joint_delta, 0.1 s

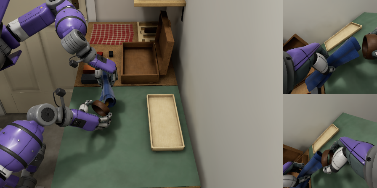R joints 108 68 -67 133 -125 52 -40, 532 -100 959, 30 88 -36, 79 -44 -42, 65, tips 14 10 125, 21 89 126, 4 91 126, -13 85 122. L joints 151 29 -101 108 74 -80 82, 554 41 955, 0 4 -100, -100 -3 0, 10, tips 18 -29 125, 20 -56 126, 4 -53 125, -13 -50 123. Torso joints 282. Base. Camera 649 -789 1634, 4 75 -66, 100 -4 2

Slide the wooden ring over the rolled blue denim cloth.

R427486584500501527478485t501515499i500491500m500494499r500500500 L501500501499502499499490t499478493i499513495m500505498r500502499 T499
